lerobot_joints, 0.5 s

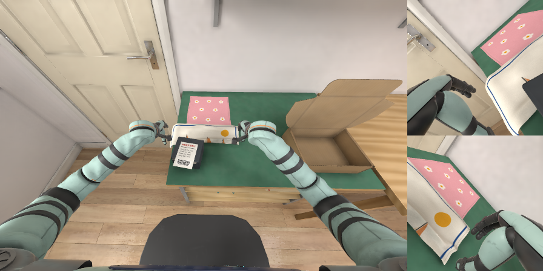R joints 30 31 -28 114 40 -99 74, 513 -165 71, 12 0 -99, 99 0 12, 45, tips 12 11 105, 18 68 105, 3 68 106. L joints 31 39 -31 110 42 -88 80, 525 192 51, 11 -9 -99, -99 -9 -10, 80, tips 13 7 104, 17 -86 105, 3 -86 105. Torso joints 240. Base. Camera 139 2 576, 59 1 -81, 2 -100 0
{"right_j1.pos": 29.9, "right_j2.pos": 30.6, "right_j3.pos": -28.0, "right_j4.pos": 114.2, "right_j5.pos": 39.6, "right_j6.pos": -99.2, "right_j7.pos": 74.1, "right_grip.pos": 56, "right_thumb_x.pos": 12.4, "right_thumb_y.pos": 10.6, "right_thumb_z.pos": 104.6, "right_index_x.pos": 17.7, "right_index_y.pos": 68.0, "right_index_z.pos": 105.3, "right_middle_x.pos": 3.4, "right_middle_y.pos": 68.4, "right_middle_z.pos": 105.6, "left_j1.pos": 30.8, "left_j2.pos": 39.4, "left_j3.pos": -31.3, "left_j4.pos": 110.3, "left_j5.pos": 42.0, "left_j6.pos": -87.9, "left_j7.pos": 80.4, "left_grip.pos": 99, "left_thumb_x.pos": 13.0, "left_thumb_y.pos": 6.5, "left_thumb_z.pos": 104.5, "left_index_x.pos": 17.4, "left_index_y.pos": -85.9, "left_index_z.pos": 105.3, "left_middle_x.pos": 3.0, "left_middle_y.pos": -85.6, "left_middle_z.pos": 105.2, "t1.pos": 240.0, "forward.pos": 0.0, "left.pos": 0.0, "turn_left.pos": 0.0}

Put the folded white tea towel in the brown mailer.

{"right_j1.pos": 30.9, "right_j2.pos": 30.4, "right_j3.pos": -26.2, "right_j4.pos": 114.9, "right_j5.pos": 43.4, "right_j6.pos": -103.1, "right_j7.pos": 74.5, "right_grip.pos": 56, "right_thumb_x.pos": 12.4, "right_thumb_y.pos": 10.3, "right_thumb_z.pos": 104.5, "right_index_x.pos": 17.6, "right_index_y.pos": 68.4, "right_index_z.pos": 105.5, "right_middle_x.pos": 3.5, "right_middle_y.pos": 67.8, "right_middle_z.pos": 105.5, "left_j1.pos": 32.8, "left_j2.pos": 37.6, "left_j3.pos": -23.6, "left_j4.pos": 102.6, "left_j5.pos": 59.5, "left_j6.pos": -93.6, "left_j7.pos": 87.8, "left_grip.pos": 99, "left_thumb_x.pos": 12.6, "left_thumb_y.pos": 6.0, "left_thumb_z.pos": 104.1, "left_index_x.pos": 17.3, "left_index_y.pos": -85.9, "left_index_z.pos": 105.4, "left_middle_x.pos": 3.1, "left_middle_y.pos": -86.0, "left_middle_z.pos": 105.1, "t1.pos": 239.9, "forward.pos": 0.0, "left.pos": 0.0, "turn_left.pos": 0.0}
